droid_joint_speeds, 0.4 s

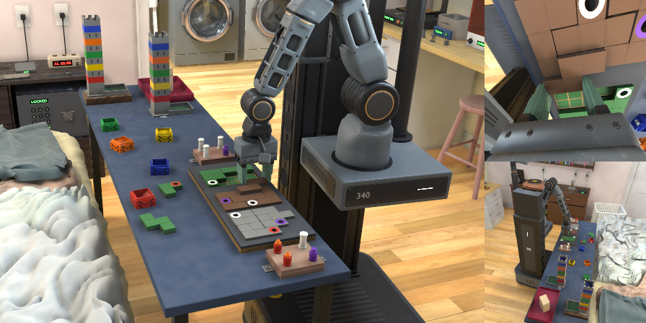R joints 90 16 140 -1 24 85, 58 -291 42, -1 0 -100, 10 -100 0, 55. Torso joints 358. Base. Camera 1347 -699 707, -87 25 -42, 27 96 3

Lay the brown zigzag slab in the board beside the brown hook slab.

[0.00, 0.08, 0.00, 0.00, -0.08, 0.00, 0.52, 0.000, 0.000, 0.000, 0.000]
